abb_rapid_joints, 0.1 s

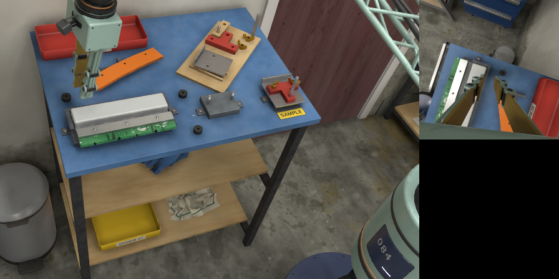R joints 43 49 80 8 44 -58, 756 -625 982, 16 -2 -99, 18 -98 4, 32. Torso joints 154. Camera 911 261 1869, -35 -54 -76, -91 37 15
MoveAbsJ [42.6,48.9,79.9,7.7,44.2,-58.1], vmax, fine, tool0;
g_MoveTo 31.6;
Set_torso [154.4];

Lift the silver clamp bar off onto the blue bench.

MoveAbsJ [43.5,44.0,92.0,16.0,35.0,-61.5], vmax, fine, tool0;
